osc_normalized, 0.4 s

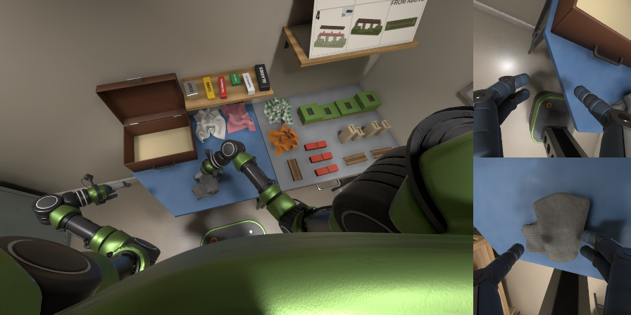R 394 46 86, -3 26 -97, 14 -95 -26, 77, tips 0 -48 146, 12 46 147, -12 46 147. L 421 419 122, 34 -24 -91, 17 -94 31, 60, tips 0 39 145, 12 -38 147, -12 -38 146. Base. Camera 91 -13 939, 40 -10 -91, -24 -97 0

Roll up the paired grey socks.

[0.004, -0.048, 0.011, 0.069, 0.008, -0.001, -0.28, 0.000, -0.007, 0.000, 0.000, 0.000, 0.000, 0.000, 0.006, 0.000, 0.000, 0.000, 0.000, 0.000, 0.000, 0.000, 0.04, 0.000, 0.000, 0.000, 0.000, 0.000, 0.000, 0.000, 0.000, 0.000, 0.000, 0.000, 0.000]
